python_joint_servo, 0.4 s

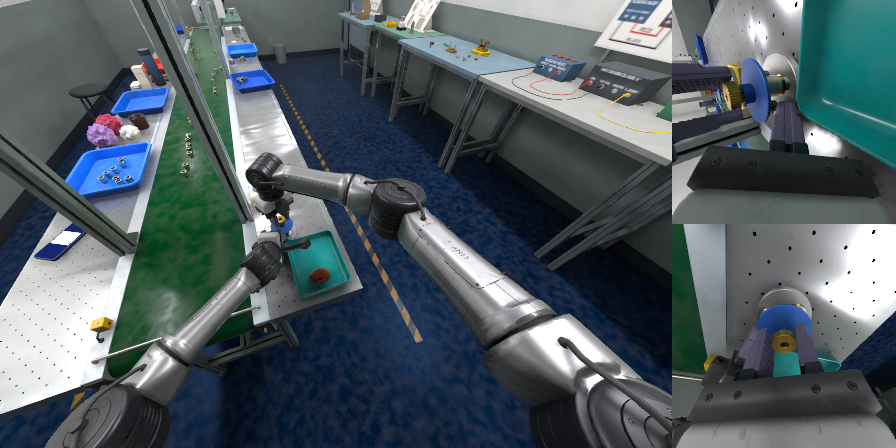R joints 82 21 -82 55 -100 89 23, 692 -193 74, 1 -1 -100, 17 -99 1, 29. L joints 68 1 -87 68 -154 40 -36, 662 -158 24, 68 -48 -55, -45 32 -83, 0. Torso joints 205. Base. Head -38 50. Camera 222 -48 591, 51 -40 -77, -62 -79 0
right.servo_j([1.424, 0.373, -1.435, 0.954, -1.741, 1.552, 0.401])
right.gripper.move(0.029)
left.servo_j([1.186, 0.023, -1.517, 1.181, -2.683, 0.701, -0.630])
left.gripper.move(0.000)
torso.move(0.205)
base.move(0.000, 0.000, 0.000)
head.move(-0.665, 0.874)

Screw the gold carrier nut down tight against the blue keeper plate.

right.servo_j([1.401, 0.376, -1.395, 0.974, -1.760, 1.571, 1.369])
right.gripper.move(0.000)
left.servo_j([1.179, 0.019, -1.522, 1.171, -2.689, 0.703, -0.627])
head.move(-0.664, 0.874)
